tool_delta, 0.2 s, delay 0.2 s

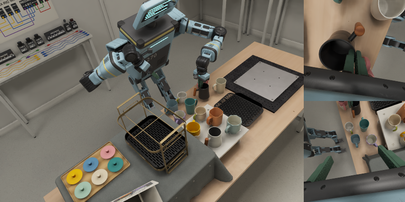R -136 798 1054, 38 89 27, 57 0 -82, 110. L 172 1128 1257, -11 99 -2, -64 -5 77, 5. Base. Camera 1237, -11 69 71, 99 16 0

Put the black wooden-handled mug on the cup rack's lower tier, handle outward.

R500500500 L485508515496499521495 B500500500
